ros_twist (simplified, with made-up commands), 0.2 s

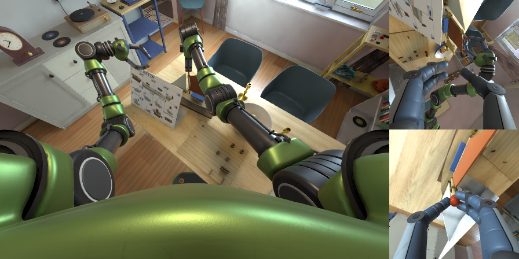R 770 39 1107, -7 4 -100, -100 -3 7, 7, tips 0 -14 144, 12 10 146, -12 11 146. L 678 242 1228, 4 -84 -54, 77 -32 55, 24, tips 0 21 145, 12 -20 146, -12 -19 146. Base. Head 0 66. Camera 96 2 1689, 40 0 -91, 0 -100 0

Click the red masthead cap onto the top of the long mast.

right_twist: {linear: {x: -0.001, y: 0.000, z: -0.012}, angular: {x: 0.00, y: 0.00, z: 0.00}}
right_gripper: {position: 0.000}
right_thumb: {thumb_x: 0.000, thumb_y: 0.000, thumb_z: 0.000}
right_index: {index_x: 0.000, index_y: 0.000, index_z: 0.000}
right_middle: {middle_x: 0.000, middle_y: 0.000, middle_z: 0.000}
left_twist: {linear: {x: 0.000, y: 0.000, z: 0.000}, angular: {x: 0.00, y: 0.00, z: 0.00}}
left_gripper: {position: 0.023}
left_thumb: {thumb_x: 0.000, thumb_y: 0.000, thumb_z: 0.000}
left_index: {index_x: 0.000, index_y: 0.000, index_z: 0.000}
left_middle: {middle_x: 0.000, middle_y: 0.000, middle_z: 0.000}
cmd_vel: {linear: {x: 0.000, y: 0.000}, angular: {z: 0.00}}
head: {pan: 0.00, tilt: 0.00}
